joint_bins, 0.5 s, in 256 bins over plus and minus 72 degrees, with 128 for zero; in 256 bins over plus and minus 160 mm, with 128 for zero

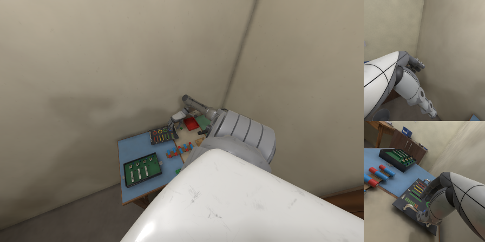R joints 6 49 3 61 104 -77 -90, 470 -554 70, 10 26 -96, 52 81 27, 36, tips 14 25 134, 25 77 135, 6 77 135, -11 78 132. L joints -21 79 95 122 -75 98 -105, 281 416 757, 50 -55 -67, -80 -60 -11, 104, tips 9 10 133, 25 -112 135, 7 -113 135, -11 -113 131. Torso joints 907. Base. Head -58 47. Camera 95 -67 822, 36 -57 -74, -84 -54 0

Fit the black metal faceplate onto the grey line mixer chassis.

134 124 127 114 126 127 119 88 128 128 128 128 128 128 128 128 128 128 128 128 128 128 128 128 128 128 128 255 128 128 128 128 128 128 128 128 128 128 128 128 128 128 128 128 128 128
